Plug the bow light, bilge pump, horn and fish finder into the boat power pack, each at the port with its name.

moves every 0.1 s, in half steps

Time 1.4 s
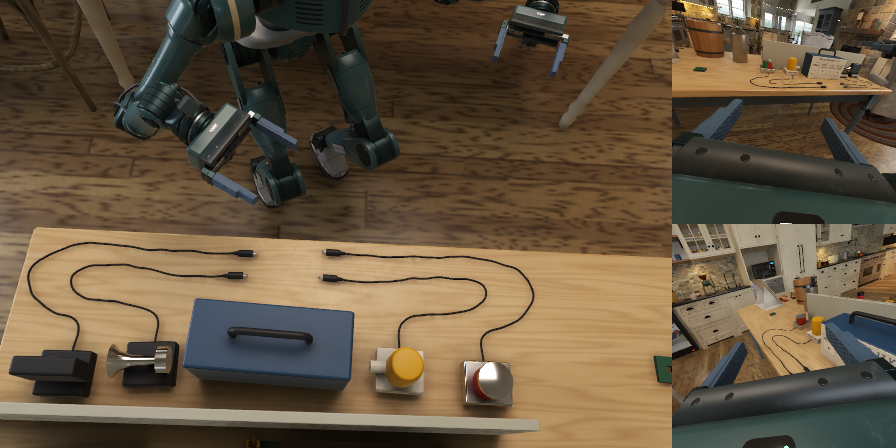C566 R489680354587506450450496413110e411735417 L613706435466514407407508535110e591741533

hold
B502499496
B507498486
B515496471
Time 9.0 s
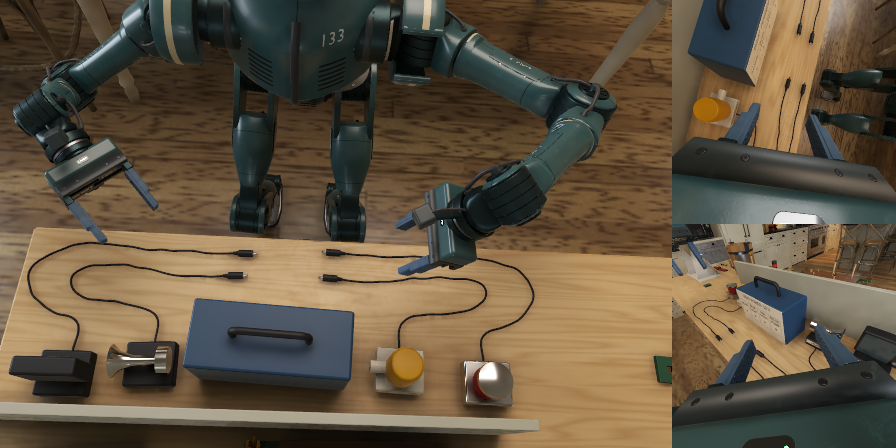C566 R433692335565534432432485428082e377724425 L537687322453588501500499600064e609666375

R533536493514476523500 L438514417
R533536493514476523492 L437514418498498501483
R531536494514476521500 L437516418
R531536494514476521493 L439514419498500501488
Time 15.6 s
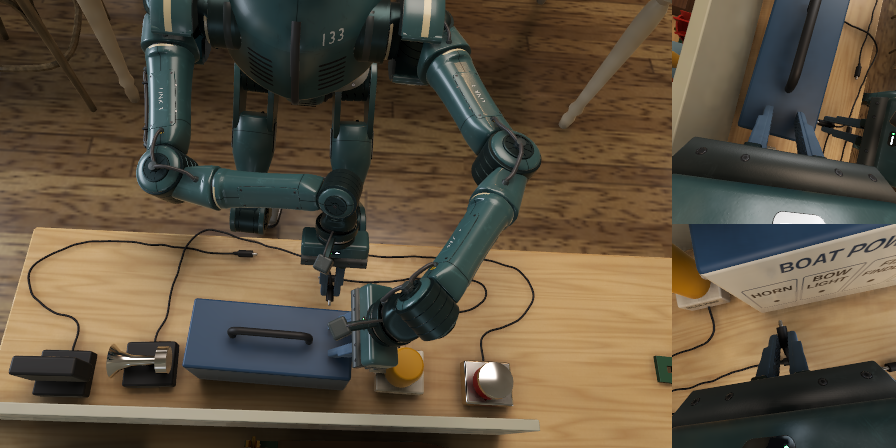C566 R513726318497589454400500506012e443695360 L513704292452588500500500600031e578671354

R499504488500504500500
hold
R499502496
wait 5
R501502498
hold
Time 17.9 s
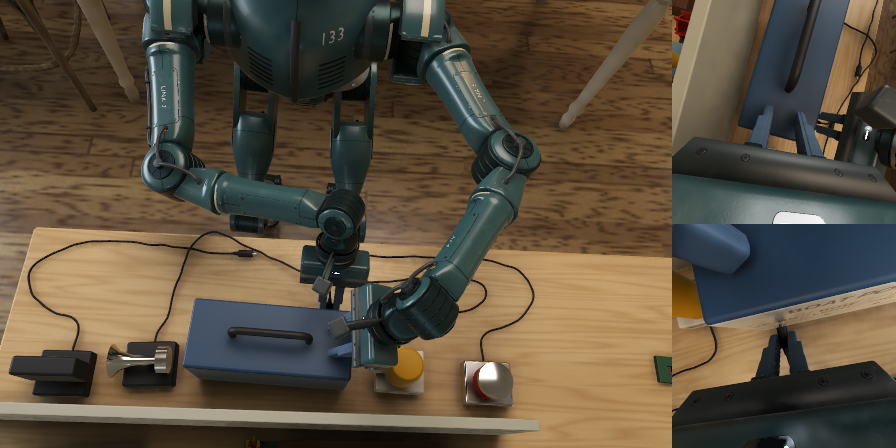C566 R512726310496589455400499508012e445694360 L513704292452588499500501600030e578671354

R498504478
hold
R498504484
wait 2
R499504490498500499500
R501506498500500500500
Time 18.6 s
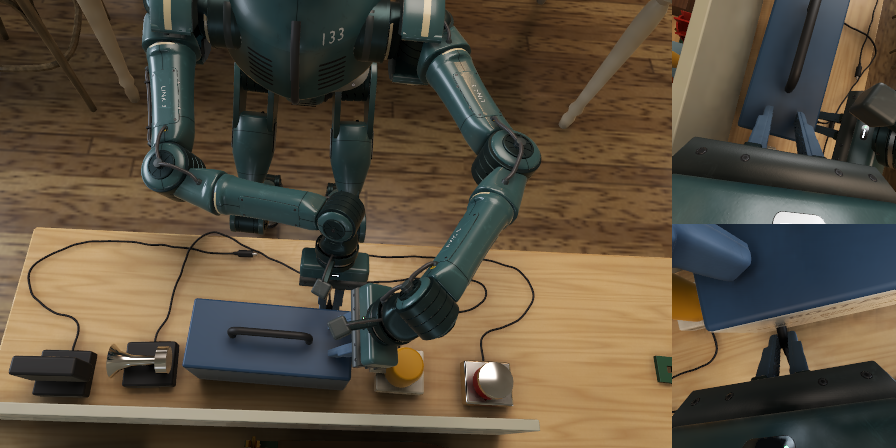C566 R512726309496589456400500508012e446693360 L513704292452588499500501600030e578671354

R500506500
hold
R501506502
hold
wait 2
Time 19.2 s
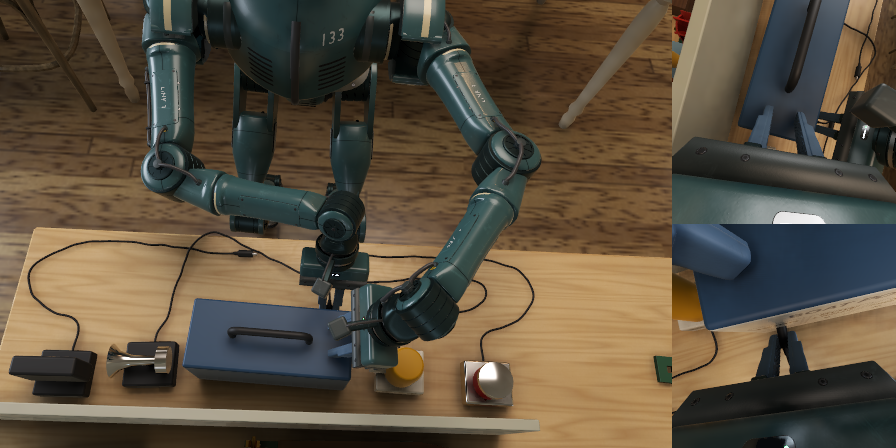C566 R512726309496589455400499508012e445693360 L513704292452588500500500600031e578671354

R501506502502500499515
hold
R500504500
hold
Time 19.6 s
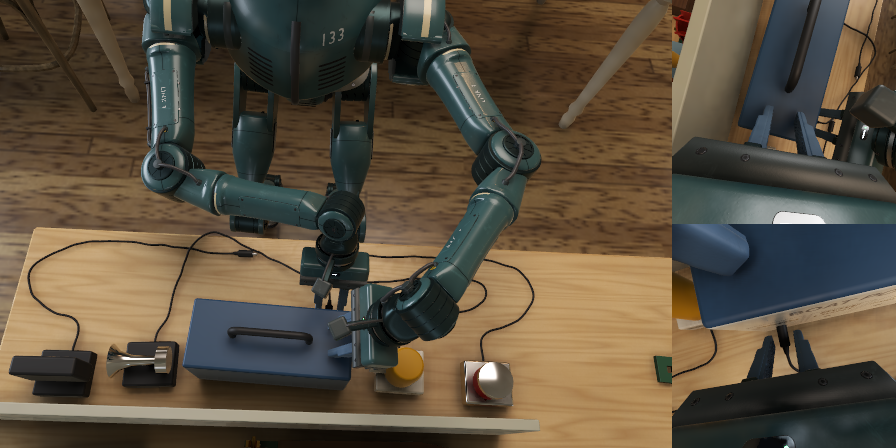C566 R512726310496589455400500508027e445694360 L513704292452588500500501600031e578671354

R501492504500494500500
R502476516500486500500
R500464525502478499500
R496460530502468499500
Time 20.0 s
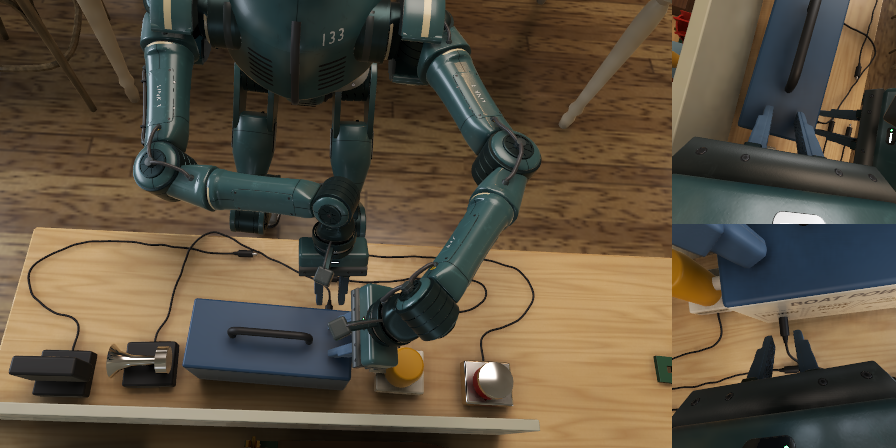C566 R512720314502589455400500495027e443692359 L513704292452588500500501600031e578671354

R485468529500464500503
R476482525500464500500
R468492521502464499500
R464500520502464501500
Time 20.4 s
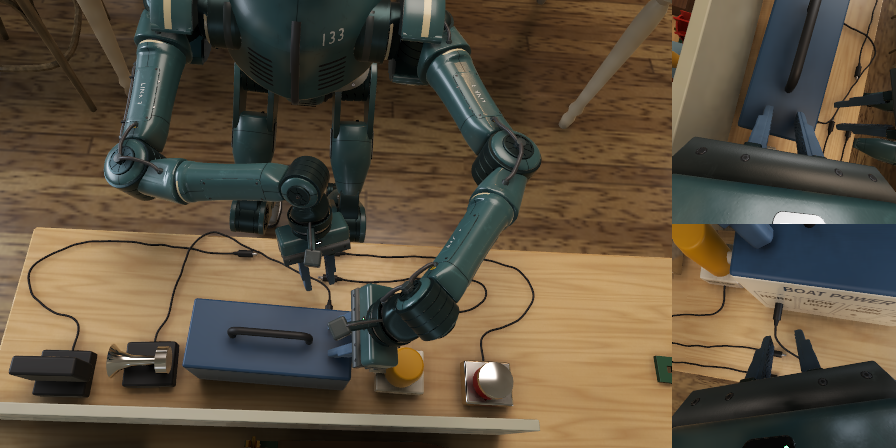C566 R506716320514589458406499467030e431692359 L513704292452588500500501600031e578671354

R462504519502464501500
R461504517502462499500
R459504517502462499500
R460504519500464500500
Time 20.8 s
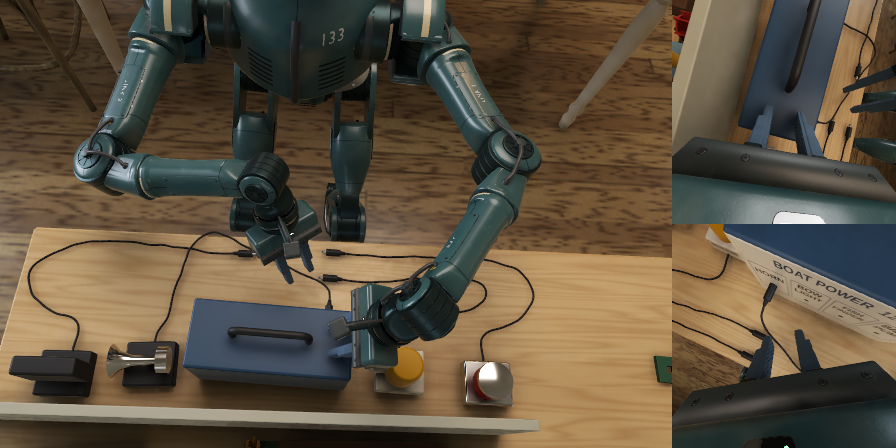C566 R498716324526590464419499441030e417694363 L513704292452588500500501600031e578671354

R462504519500464500500
R460504519502464499500
R460502519502464499500
R460504519502464499500
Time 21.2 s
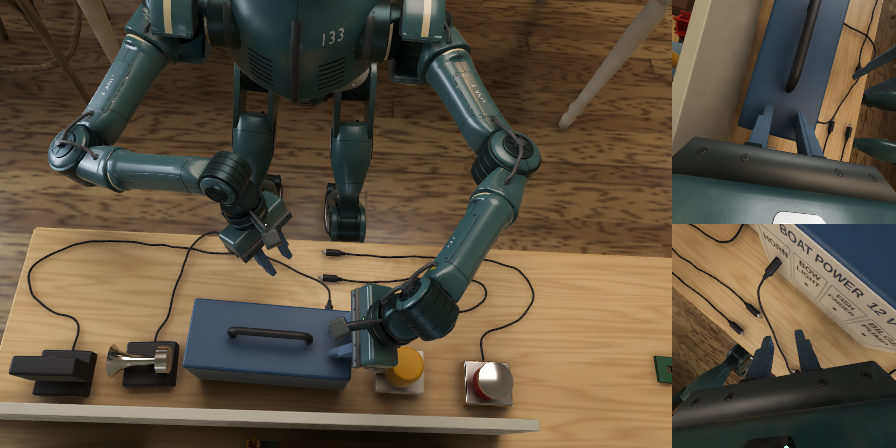C566 R489717329535590472438500421030e406696368 L513704292452588500500501600030e578671354

R459504517501464502500 L494512502501500498516
R458506520501462502500 L492486500
R456508522502462499500 L472472503500500500514e481476497
R455508525500464500500 L441474503
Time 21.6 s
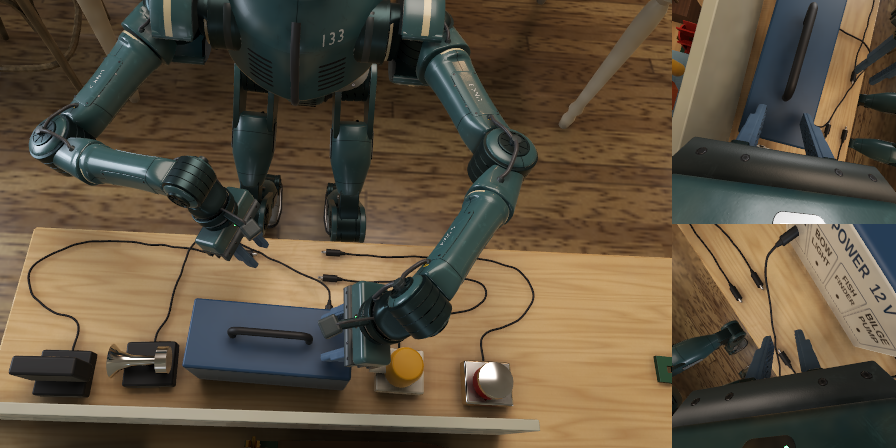C566 R479718334541590483463500407030e396697374 L508700292453588500500500600048e576668354

R453512525500464500500 L421492505
R450518524502464499500 L413500507
R450520524500464500500 L423506506
R454520523500468500500 L439520504
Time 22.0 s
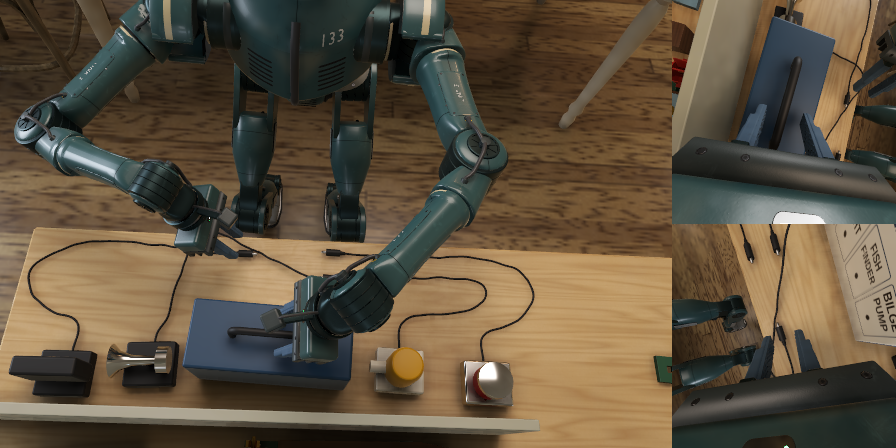C566 R468722339544590495489499401030e387699382 L491700294453588500500500600048e564666352

R465516518500476500500 L461532502
R480510510501488502500 L484534500
R493506504501494502500 L496526499
R498504501
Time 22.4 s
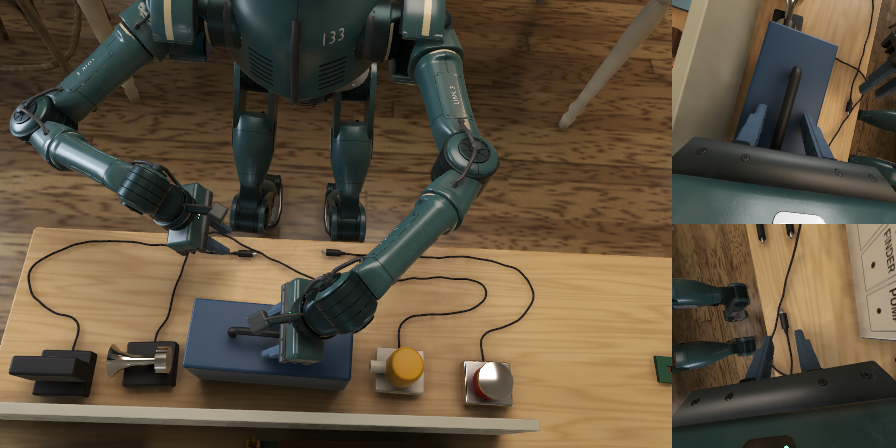C566 R465723341544590499499499400030e384699385 L487704294452588500500500600048e561668351

hold
hold
R507520496502500499495 L496526501
R515538496500500500490
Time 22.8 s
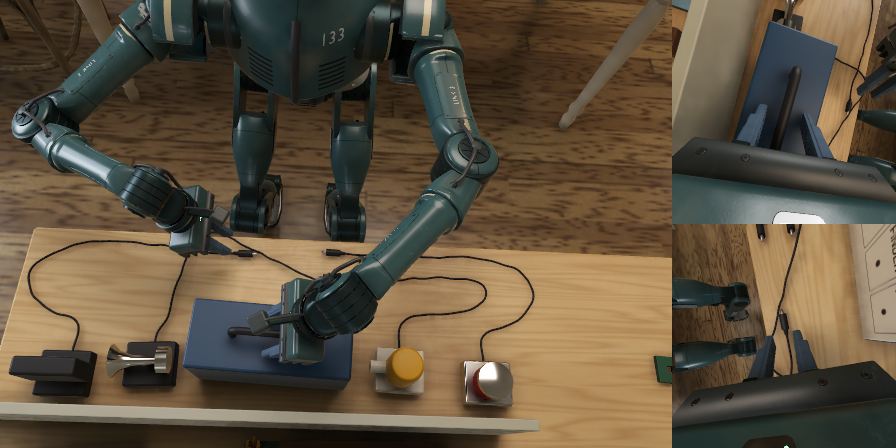C566 R466726341544590500499500400021e385700385 L487704294452588500500500600047e561669351

R522550496500500500500 L494528502
R524552498
R520544497
R514532496
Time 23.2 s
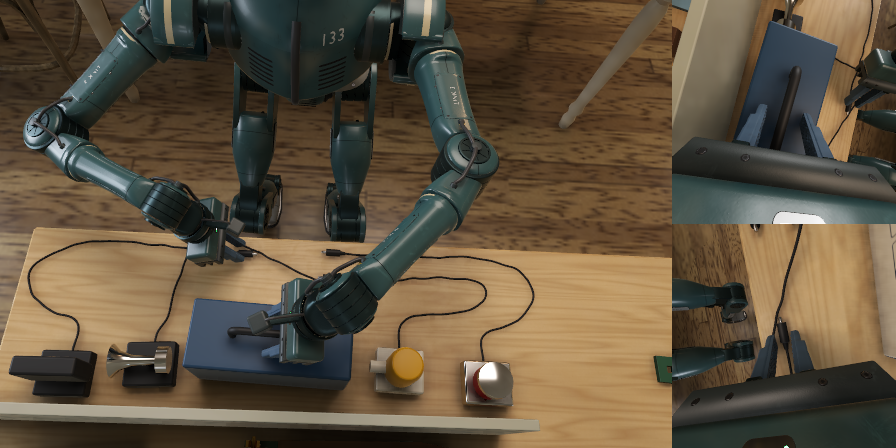C566 R470736341544590499499500400020e387705384 L487704294452588500500500600047e561669351

R508518492
R503508489
R502506491
R503508495
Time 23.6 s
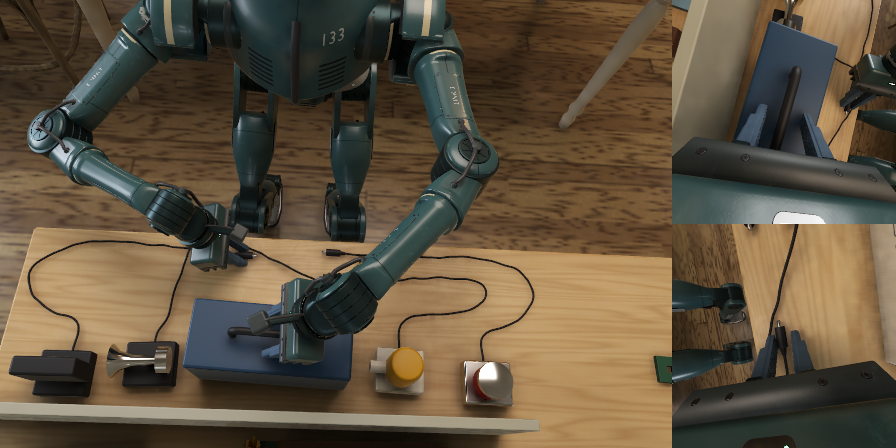C566 R471738339544590499499500400020e389706384 L487704294452588500500500600047e561669351

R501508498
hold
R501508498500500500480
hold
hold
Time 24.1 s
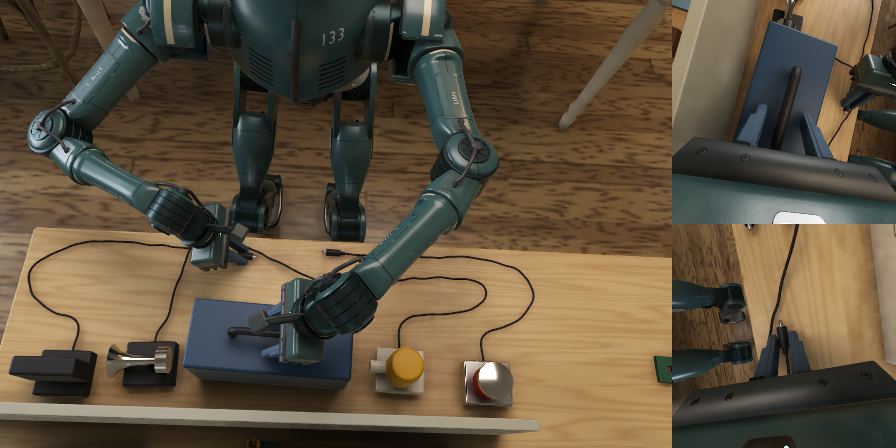C566 R472738340544590499499500400013e389706383 L487704294452588500500500600047e561669351

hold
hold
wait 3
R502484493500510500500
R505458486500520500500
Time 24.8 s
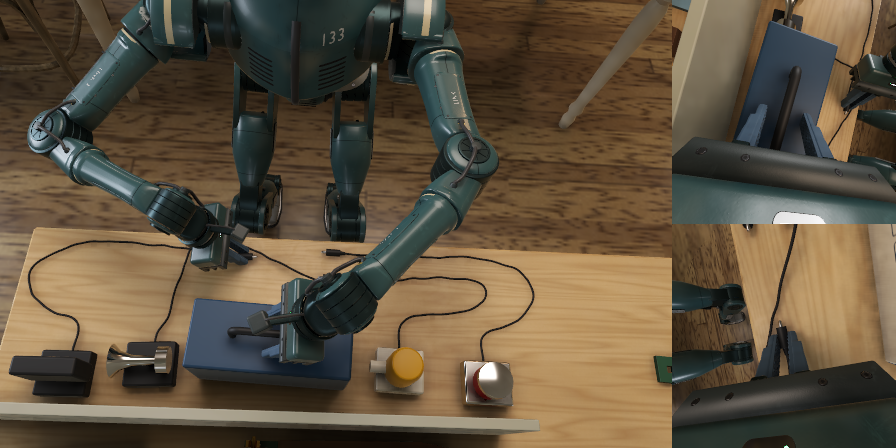C566 R472737339543590498496500400012e389706383 L487704294452588500500500600047e561669351

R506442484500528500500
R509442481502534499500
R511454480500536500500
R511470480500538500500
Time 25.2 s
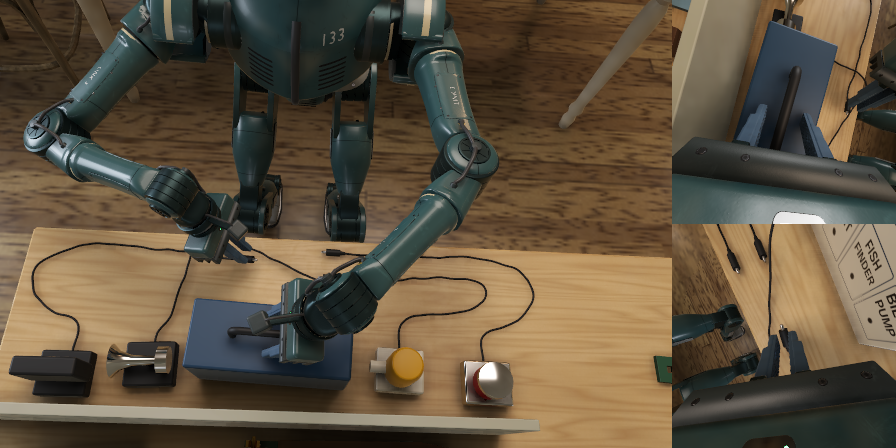C566 R474724335542590487472500404011e391701379 L487704294452588500500500600047e561669351

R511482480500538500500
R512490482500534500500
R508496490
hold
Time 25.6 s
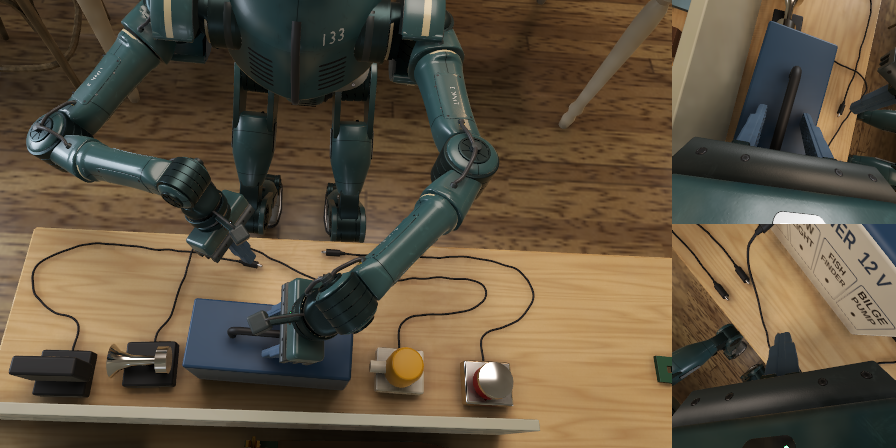C566 R476721332538590478451500413000e393699377 L487704294452588500500500600047e561669351

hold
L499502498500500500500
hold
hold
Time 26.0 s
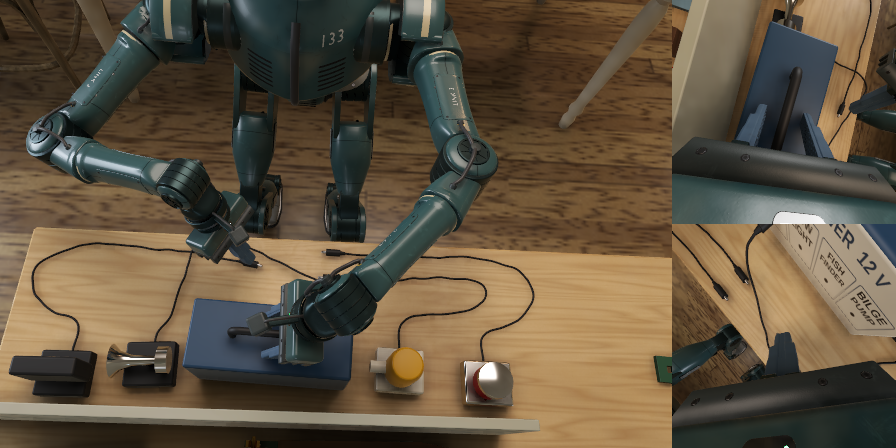C566 R476722332538590478451500413000e393699377 L487704294452588500500500600048e561669351

hold
hold
R491502505500492500510 L498508499
R482506509500484500519 L498514499
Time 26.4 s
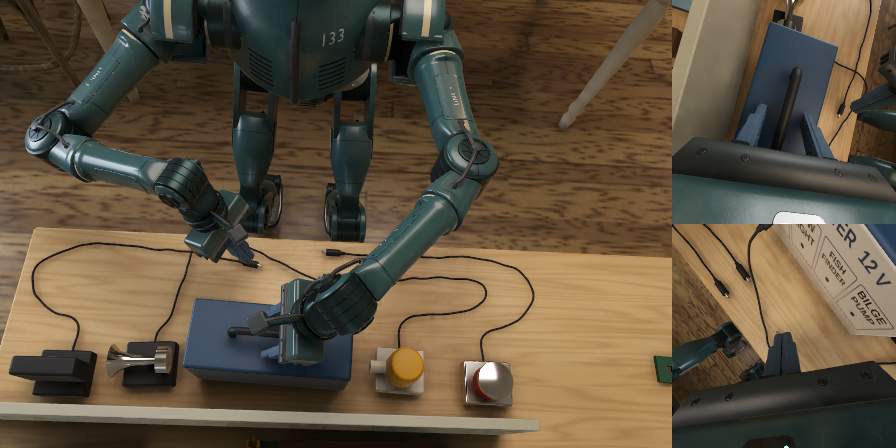C566 R475722333539590480455499411004e392699377 L487704294452588500500500600048e561669351

R475508513500476500500 L496518499
R469510517502470499519 L496520499
R467510517502470499500 L496522499
R473508514500474500503
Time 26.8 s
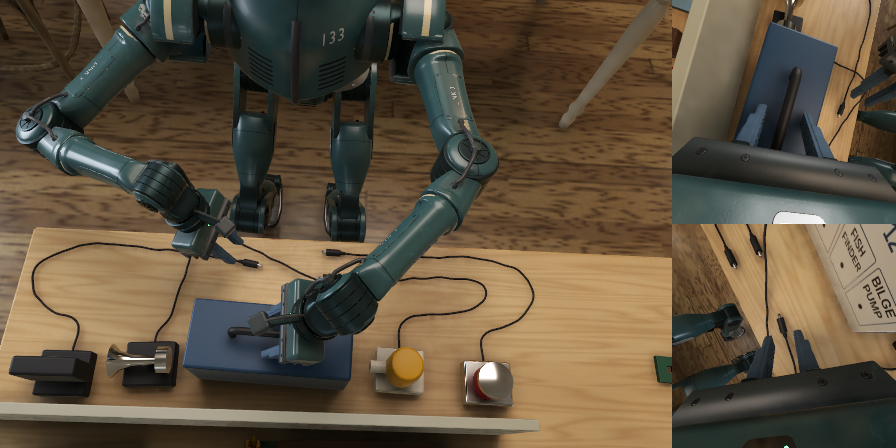C566 R468723337542590489474500403030e387700382 L487704294451587500500500600048e561669351

R481506507500484500500
R490504503502492499500
hold
hold
R499502498
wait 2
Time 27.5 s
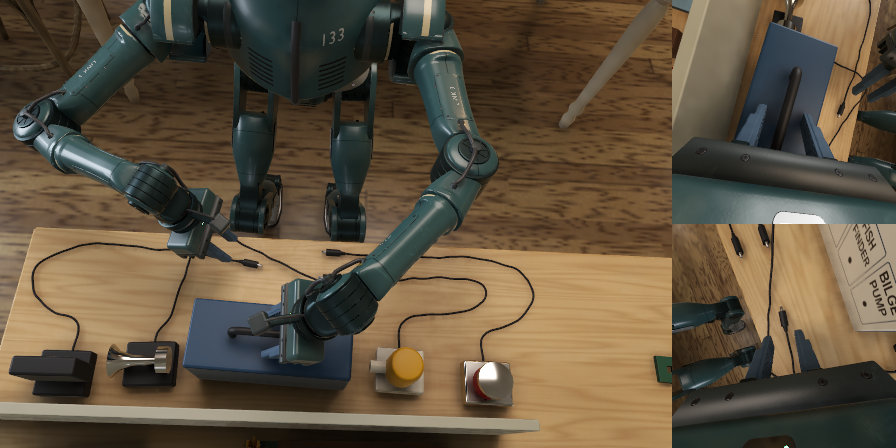C566 R467724338543590492480500402030e386700384 L487704294451587500500500600048e561669351

R507516496 L496524499
R515530496 L494528502
R523544494 L494530502
R527550491500502500500
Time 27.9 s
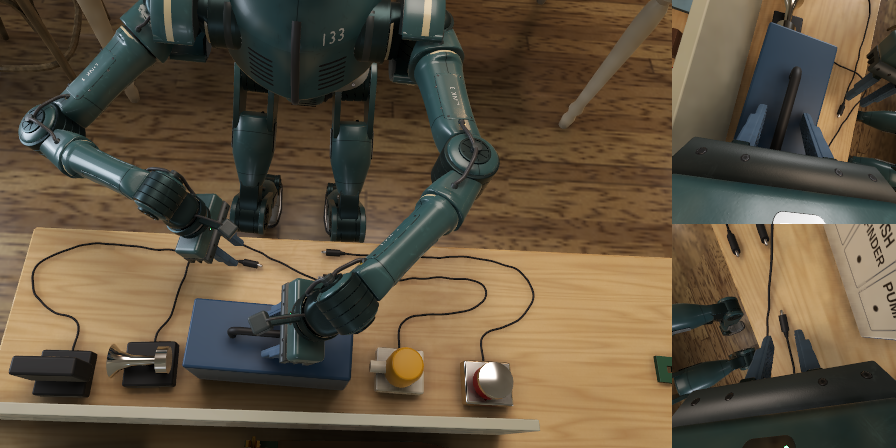C566 R470729337543590492480500402030e388703383 L487704294451587500500500600047e561669351

R525548493 L494532502
R519540495
R512528497
R507516496
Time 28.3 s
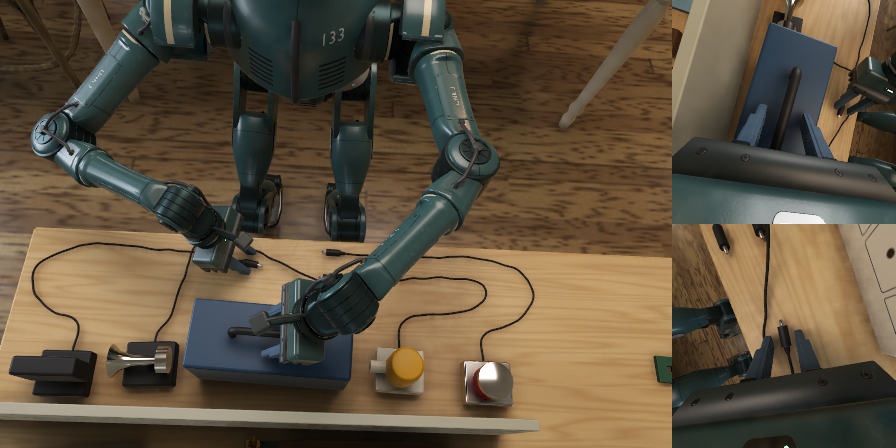C566 R474738336543590491479500402030e391707382 L487704294451587500499500600047e561669351

hold
hold
R501506498500500500470
hold
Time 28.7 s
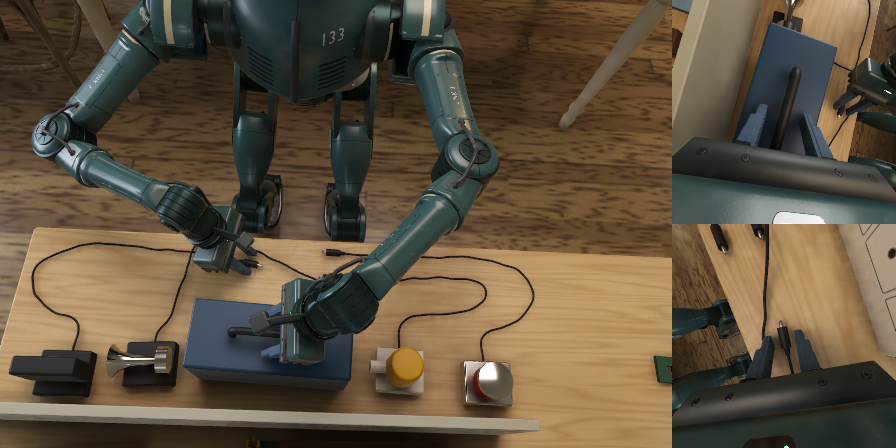C566 R475738336542590491479500402026e391707382 L487704294451587500499500600047e561669351

hold
hold
hold
hold
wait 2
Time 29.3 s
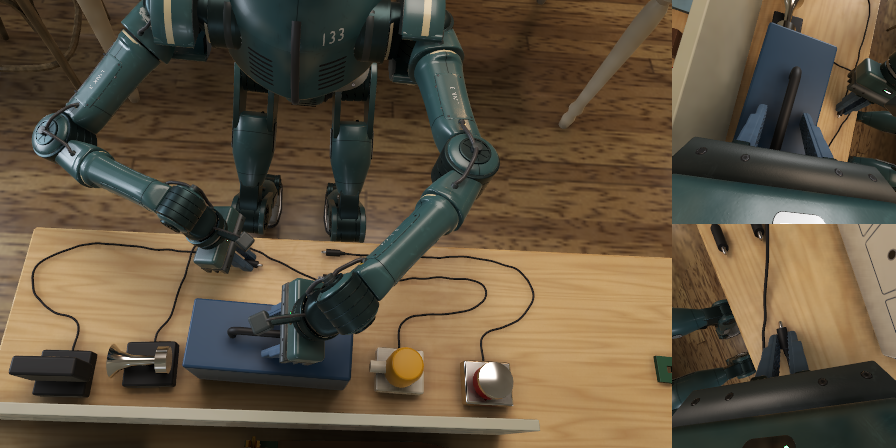C566 R475738336542590491479500402012e391707382 L487704294451587500499500600047e561669351

R500480494502508499500
R504454491502518499500
R507438486500528500500
R506442484500534500500
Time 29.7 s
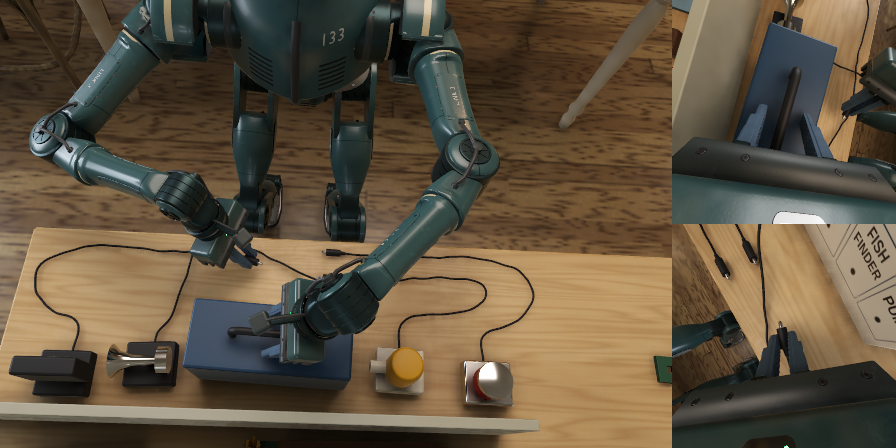C566 R476728334540590484464500407012e392703379 L487704294451587500499500600047e561669351

R508456483500536500500
R510470485500536500500
R512482484500536500500
R510490483500536500500
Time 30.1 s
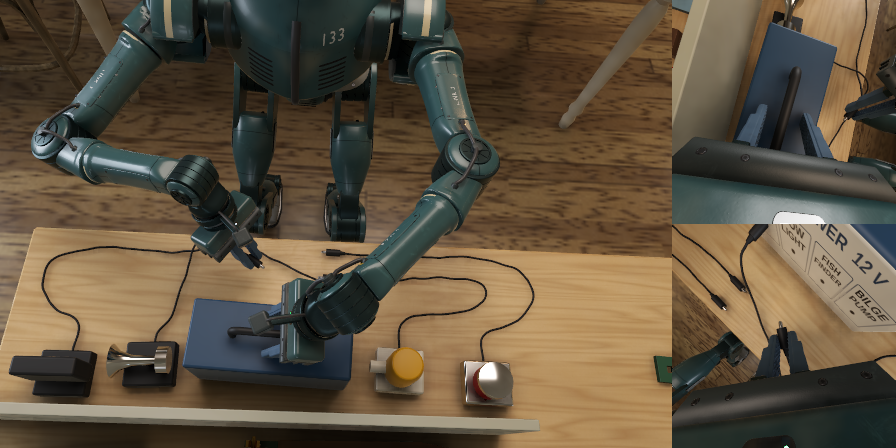C566 R478721331534590474439500421012e395700375 L487704294451587500499500600047e561669351

R510496483500536500500
R510500485500536500500
R510502485500536500500
R508502485500536500500
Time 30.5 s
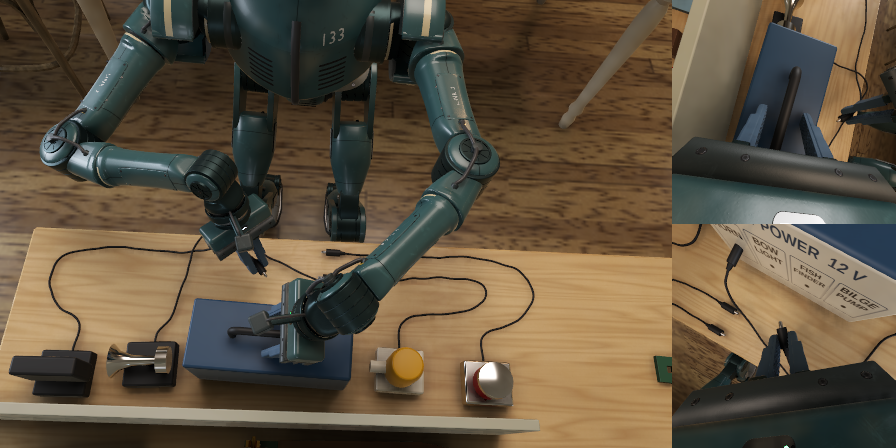C566 R481721328526590465420500440012e400699372 L487704294451587500499500600047e561669351

R507504486500536500500
R505506486500536500500
R505508488500536500500
R505508488500536500500
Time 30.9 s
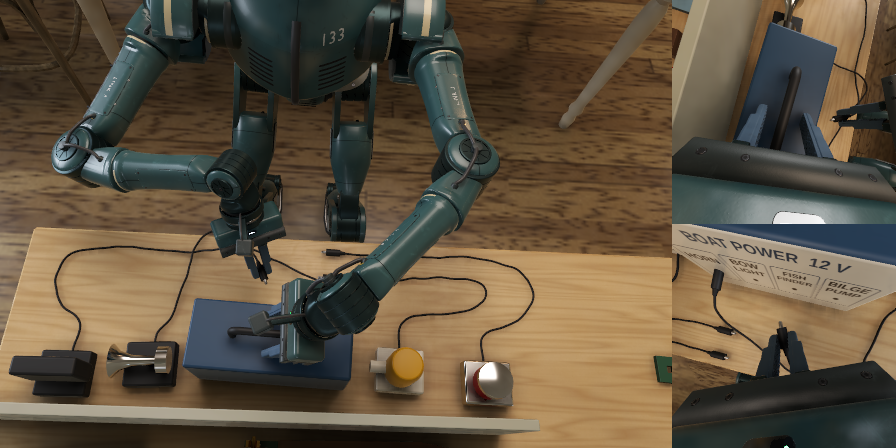C566 R482722326515590459406500465012e405699369 L487704294451587500499500600047e561669351

R505510488500536500500
R505512486500536500500
R502514485500536500500
R500516484502534499500e524488487
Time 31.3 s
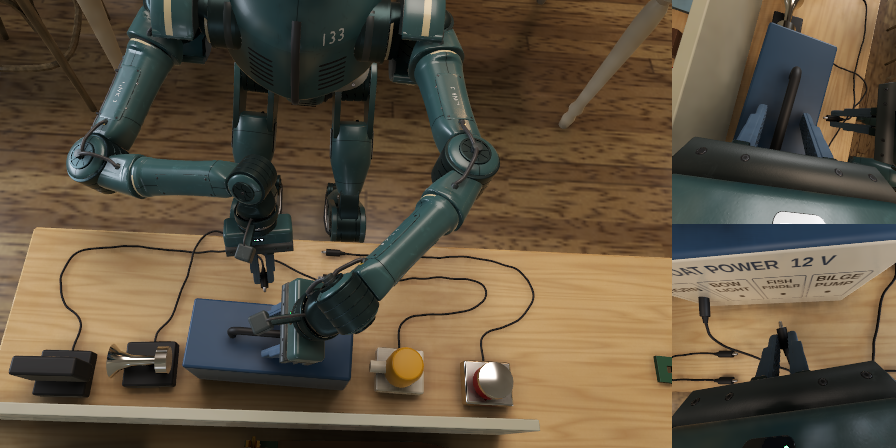C566 R483724323503590456400500492012e412700366 L487704294451587500499500600047e561669351

R499516480502530499500e517478487
R498512476500526500500e516484490
R499510480500514500500
R499504488500504500500
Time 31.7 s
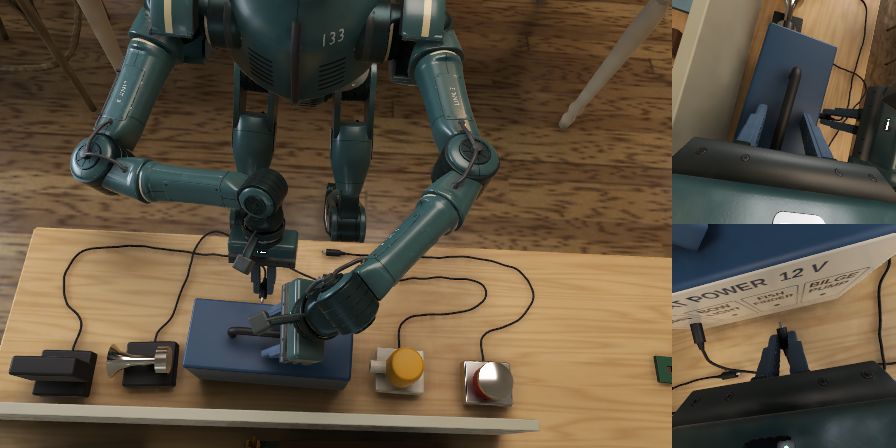C566 R483726319497590457400500507012e415697364 L487704294451587500499500600047e561669351

R498502494
R499502496
hold
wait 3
R499502488
